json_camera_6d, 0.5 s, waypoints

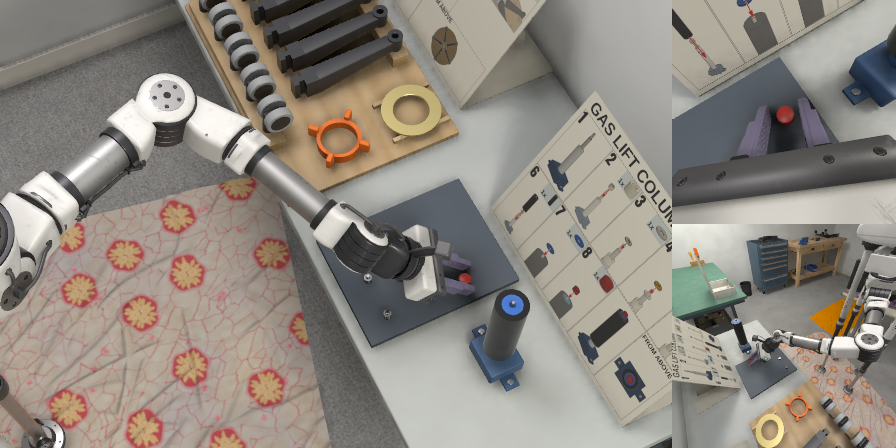R 207 85 1812, 76 23 61, 9 89 -45, 34. Base. Camera 1682, -1 -46 -89
{"arm": {"position": [0.207, 0.085, 1.812], "rotation": [0.648, -0.399, -0.649, 0.092, 0.886, -0.454], "gripper": 0.034}, "base": [0.000, 0.000, 0.000]}

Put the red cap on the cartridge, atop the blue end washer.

{"arm": {"position": [0.207, 0.083, 1.805], "rotation": [0.647, -0.397, -0.651, 0.086, 0.886, -0.455], "gripper": 0.000}, "base": [0.001, 0.000, 0.000]}
